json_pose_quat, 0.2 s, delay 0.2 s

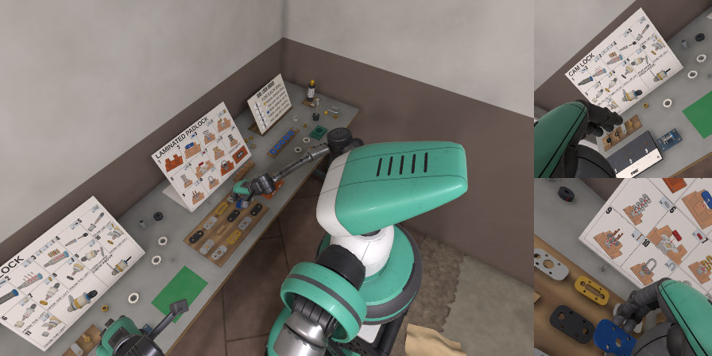R 520 -81 79, 5 -1 -100, 100 0 5, 27, tips 15 25 124, 24 67 126, 7 67 125, -10 41 56, -22 41 51. L 328 498 382, 0 0 -100, -100 0 0, 96, tips 15 12 123, 21 -106 124, 4 -106 125, -13 -107 122, -28 -104 102. Base. Camera 11 466 1127, 36 -52 -77, -82 -57 0
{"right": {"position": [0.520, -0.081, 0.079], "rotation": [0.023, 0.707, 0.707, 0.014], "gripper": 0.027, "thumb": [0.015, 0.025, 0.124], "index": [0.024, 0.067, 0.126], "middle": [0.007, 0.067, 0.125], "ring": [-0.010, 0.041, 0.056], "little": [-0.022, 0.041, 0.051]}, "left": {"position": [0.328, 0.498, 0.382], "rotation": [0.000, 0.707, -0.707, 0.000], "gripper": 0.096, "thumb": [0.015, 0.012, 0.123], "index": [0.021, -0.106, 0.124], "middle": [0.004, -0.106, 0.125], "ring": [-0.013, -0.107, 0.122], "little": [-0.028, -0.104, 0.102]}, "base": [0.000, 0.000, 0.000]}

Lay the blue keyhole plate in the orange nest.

{"right": {"position": [0.508, -0.178, 0.080], "rotation": [0.022, 0.707, 0.707, 0.012], "gripper": 0.013, "thumb": [0.016, 0.039, 0.121], "index": [0.023, 0.059, 0.124], "middle": [0.006, 0.061, 0.123], "ring": [-0.010, 0.042, 0.056], "little": [-0.021, 0.041, 0.051]}, "left": {"position": [0.328, 0.498, 0.381]}}
